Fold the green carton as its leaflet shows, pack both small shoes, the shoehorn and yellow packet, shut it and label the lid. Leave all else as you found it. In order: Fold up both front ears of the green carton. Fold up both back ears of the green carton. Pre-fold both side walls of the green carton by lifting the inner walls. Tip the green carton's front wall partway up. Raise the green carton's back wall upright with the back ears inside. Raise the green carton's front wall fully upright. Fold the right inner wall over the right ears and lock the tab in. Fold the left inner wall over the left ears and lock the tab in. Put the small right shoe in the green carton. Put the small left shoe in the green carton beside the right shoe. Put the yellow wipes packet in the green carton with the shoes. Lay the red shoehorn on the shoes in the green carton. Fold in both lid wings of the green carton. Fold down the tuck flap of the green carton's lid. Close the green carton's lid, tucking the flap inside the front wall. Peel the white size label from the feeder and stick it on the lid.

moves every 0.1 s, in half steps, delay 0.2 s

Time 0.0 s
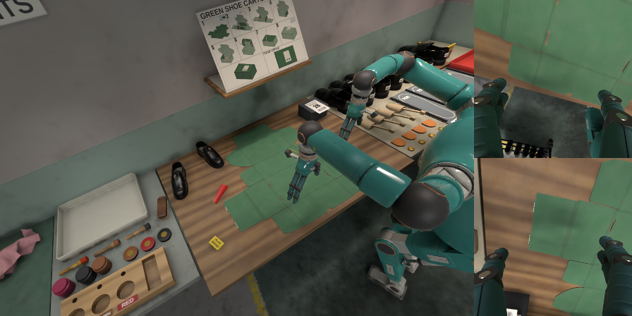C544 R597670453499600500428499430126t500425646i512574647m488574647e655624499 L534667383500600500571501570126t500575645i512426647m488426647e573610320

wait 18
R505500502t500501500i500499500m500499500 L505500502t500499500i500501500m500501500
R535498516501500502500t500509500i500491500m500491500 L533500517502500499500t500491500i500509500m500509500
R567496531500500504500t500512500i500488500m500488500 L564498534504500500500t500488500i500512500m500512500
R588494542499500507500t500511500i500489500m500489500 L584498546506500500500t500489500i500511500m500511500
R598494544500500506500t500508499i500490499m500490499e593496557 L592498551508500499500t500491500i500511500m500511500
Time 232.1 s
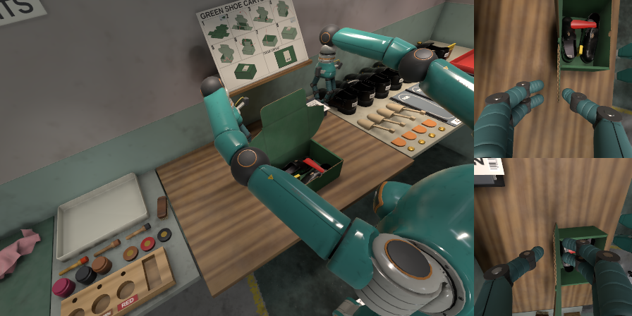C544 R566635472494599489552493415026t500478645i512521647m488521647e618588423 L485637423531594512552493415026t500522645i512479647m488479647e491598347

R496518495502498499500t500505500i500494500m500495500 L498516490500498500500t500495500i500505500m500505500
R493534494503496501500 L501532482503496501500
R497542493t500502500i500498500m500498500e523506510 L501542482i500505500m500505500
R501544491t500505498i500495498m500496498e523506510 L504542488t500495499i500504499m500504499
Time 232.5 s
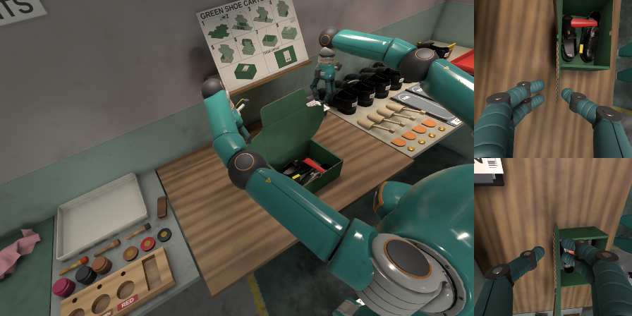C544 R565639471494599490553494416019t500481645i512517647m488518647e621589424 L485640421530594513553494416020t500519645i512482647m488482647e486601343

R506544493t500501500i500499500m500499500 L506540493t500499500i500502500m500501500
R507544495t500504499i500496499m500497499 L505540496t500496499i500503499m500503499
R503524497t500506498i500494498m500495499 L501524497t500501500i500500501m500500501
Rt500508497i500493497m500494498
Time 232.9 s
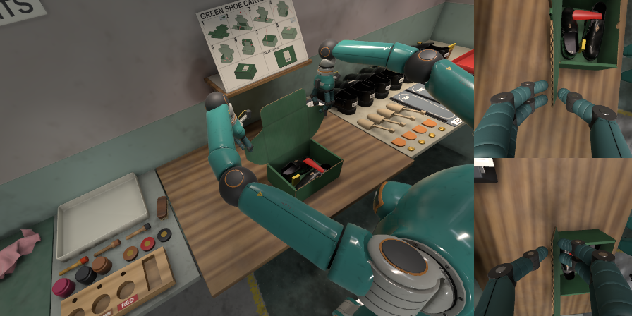C544 R566648470494599490554495416014t500484645i512515646m488515646e626591426 L485649419530594513554495416013t500515645i512485646m488485646e482607339

Rt500498501i500502501m500501501 Lt500502501
hold
Ri500505502
hold
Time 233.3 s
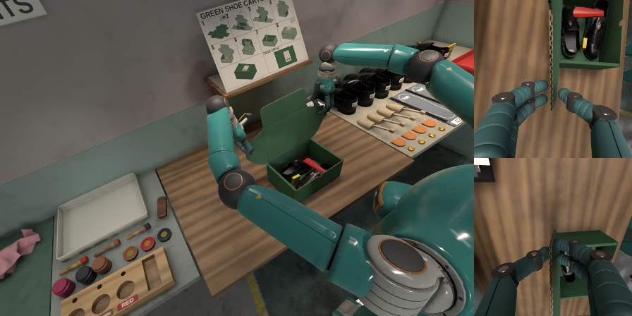C544 R566649469494599490553495416009t500487644i512513646m488513646e626592426 L485650419530594513554495416015t500516645i512485647m488485647e482607339

hold
hold
L501500502
hold
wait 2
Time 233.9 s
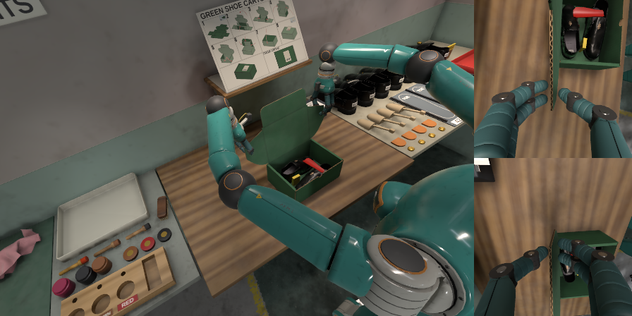C544 R566649469494599490554495416013t500484645i512515647m488515647e626592426 L486650419530594513554495416015t500516646i512485647m488485647e482607339

Rt500504500i500495500m500495500 Lt500495500i500506500m500506500
hold
Rt500504500i500495500m500495500 Lt500494500i500506500m500507500
Rt500504500i500494500m500495500 Lt500494500i500507499m500507499
Rt500504500i500495500m500495500 Lt500494499i500506499m500506499
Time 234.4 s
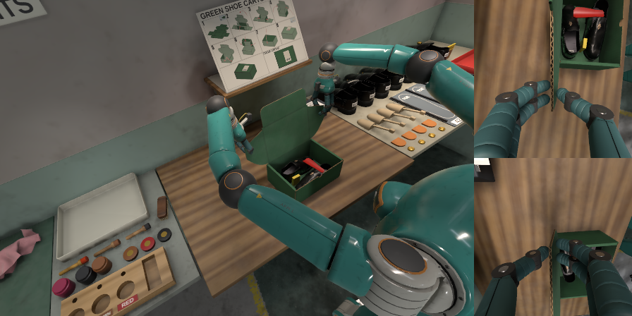C544 R566649469494599490554495416006t500488645i512511647m488510647e626592426 L486650419530594513554495416005t500512646i512490647m488490647e482607339

Rt500504500i500494500m500495500 Lt500496499i500502499m500502499
Rt500501500i500499499m500499499 Lt500491495i500508496m500507496
Rt500509495i500492496m500493496 Lt500482490i500515493m500514493
Rt500518490i500486493m500486493 Lt500476485i500520489m500520489
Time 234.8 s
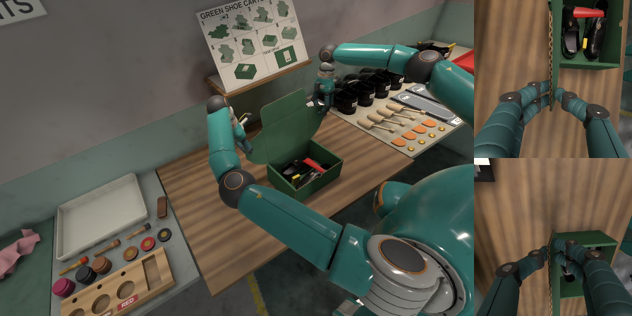C544 R566649469494599490554495416001t500490646i512507647m488508647e626592426 L486650419530594513554495416000t500509646i512492647m488493647e482607339

Rt500524486i500481490m500481490 Lt500477486i500519490m500519490
Li500519490
hold
hold
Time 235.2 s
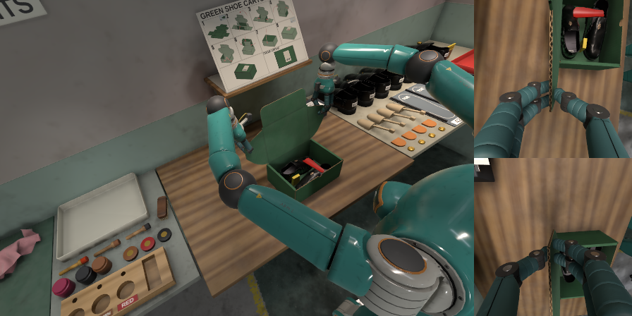C544 R566649469494599490554494416000t500492645i512506646m488507646e626592426 L486650419530594513554495416000t500508645i512493646m488494646e482607339

R501498502 L499498498
hold
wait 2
R505498491500514500500 L507498491497484499500
R509496481501530497500 L513496484495470498500
